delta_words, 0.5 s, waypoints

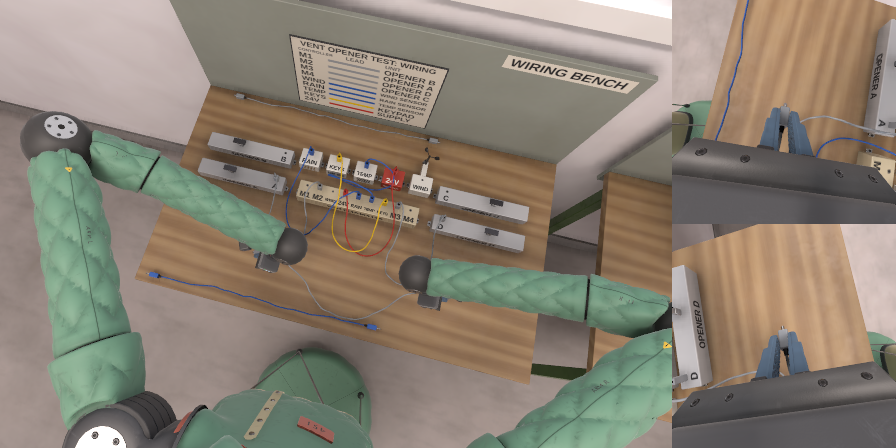R 288 1148 129, 49 86 -13, -25 0 -97, 13. L -217 1143 246, -50 86 12, 24 1 97, 13. Base. Camera 1265, 0 96 28, 100 0 0

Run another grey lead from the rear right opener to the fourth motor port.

R right 27 up 42 away 127 tipaway 7 tipleft 26 close 13 L right 180 up 34 away 35 tipnear 7 tipright 27 close 13 B500500500
